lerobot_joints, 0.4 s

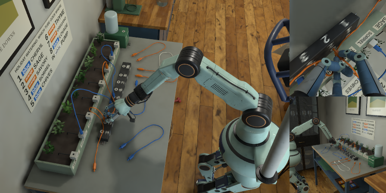R joints 11 47 95 116 37 -151, 679 -2 879, 71 40 -58, 45 37 81, 17, tips 0 27 105, 11 5 144, -11 3 145. Torso joints 275. Base. Camera 342 780 2072, 11 -63 -77, -98 -17 1
{"j1.pos": 10.7, "j2.pos": 47.4, "j3.pos": 94.5, "j4.pos": 115.9, "j5.pos": 36.5, "j6.pos": -151.4, "grip.pos": 12, "thumb_x.pos": 0.0, "thumb_y.pos": 27.2, "thumb_z.pos": 104.6, "index_x.pos": 10.6, "index_y.pos": 4.7, "index_z.pos": 144.5, "middle_x.pos": -10.9, "middle_y.pos": 2.7, "middle_z.pos": 144.5, "t1.pos": 274.8, "forward.pos": 0.0, "left.pos": 0.0, "turn_left.pos": 0.0}

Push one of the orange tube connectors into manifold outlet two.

{"j1.pos": 10.8, "j2.pos": 47.4, "j3.pos": 94.8, "j4.pos": 116.2, "j5.pos": 36.7, "j6.pos": -151.9, "grip.pos": 2, "thumb_x.pos": 0.0, "thumb_y.pos": 27.1, "thumb_z.pos": 104.4, "index_x.pos": -1.8, "index_y.pos": 1.0, "index_z.pos": 138.1, "middle_x.pos": 3.3, "middle_y.pos": 0.5, "middle_z.pos": 137.1, "t1.pos": 274.6, "forward.pos": 0.0, "left.pos": 0.0, "turn_left.pos": 0.0}
